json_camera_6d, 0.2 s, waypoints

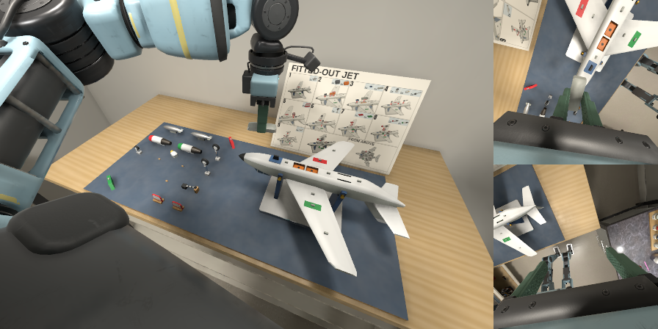R 410 62 118, 0 69 72, 88 35 -33, 110. L 37 -96 443, -1 70 72, -15 71 -69, 22. Base. Head 29 46. Camera 492, 0 -69 -72
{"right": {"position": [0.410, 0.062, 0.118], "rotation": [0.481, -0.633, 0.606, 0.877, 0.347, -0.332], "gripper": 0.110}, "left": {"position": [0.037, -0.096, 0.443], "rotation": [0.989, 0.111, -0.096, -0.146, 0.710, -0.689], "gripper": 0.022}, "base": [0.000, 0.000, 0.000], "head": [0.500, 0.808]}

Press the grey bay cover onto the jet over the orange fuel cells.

{"right": {"position": [0.410, 0.062, 0.119], "rotation": [0.480, -0.634, 0.606, 0.877, 0.347, -0.331], "gripper": 0.110}, "left": {"position": [0.085, -0.062, 0.441], "rotation": [0.955, 0.213, -0.206, -0.296, 0.688, -0.662], "gripper": 0.000}, "base": [0.000, 0.000, 0.000], "head": [0.499, 0.806]}
